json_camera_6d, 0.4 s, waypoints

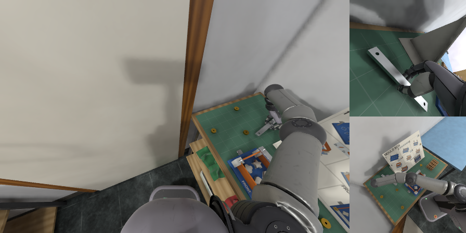R 525 47 645, 0 58 81, 54 69 -49, 18, tips 12 23 104, 20 53 106, 5 54 105, -9 34 53. Base. Head 0 54. Camera 1351, 0 -58 -81
{"arm": {"position": [0.525, 0.047, 0.645], "rotation": [0.841, -0.439, 0.315, 0.541, 0.686, -0.486], "gripper": 0.018, "thumb": [0.012, 0.023, 0.104], "index": [0.020, 0.053, 0.106], "middle": [0.005, 0.054, 0.105], "ring": [-0.009, 0.034, 0.053]}, "base": [0.000, 0.000, 0.000], "head": [-0.001, 0.949]}

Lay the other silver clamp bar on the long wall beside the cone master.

{"arm": {"position": [0.495, 0.001, 0.572], "rotation": [0.774, -0.515, 0.369, 0.633, 0.630, -0.449], "gripper": 0.003, "thumb": [0.014, 0.032, 0.102], "index": [0.019, 0.048, 0.104], "middle": [0.005, 0.050, 0.104], "ring": [-0.009, 0.034, 0.050]}, "base": [0.000, 0.000, 0.000], "head": [-0.001, 0.949]}
